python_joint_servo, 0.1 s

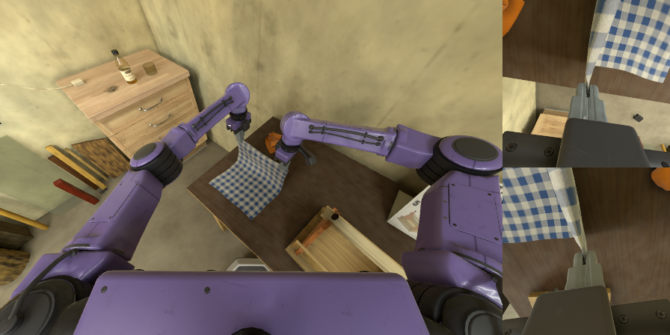R joints 96 38 76 102 -60 -95 41, 492 -126 165, 0 0 -100, 76 -65 0, 2. L joints 78 3 107 42 -73 -113 -56, 640 52 166, 0 0 -100, -76 65 0, 2. Torso joints 826. Base. Head 0 56. Camera 122 0 709, 56 0 -83, 1 -100 0
right.servo_j([1.667, 0.668, 1.328, 1.776, -1.041, -1.651, 0.724])
right.gripper.move(0.002)
left.servo_j([1.367, 0.048, 1.876, 0.735, -1.282, -1.971, -0.985])
left.gripper.move(0.002)
torso.move(0.826)
base.move(0.000, 0.000, 0.000)
head.move(0.006, 0.979)

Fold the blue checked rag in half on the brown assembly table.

right.servo_j([1.669, 0.665, 1.324, 1.789, -1.054, -1.646, 0.741])
right.gripper.move(0.001)
left.servo_j([1.355, 0.080, 1.876, 0.788, -1.285, -1.961, -0.972])
left.gripper.move(0.001)
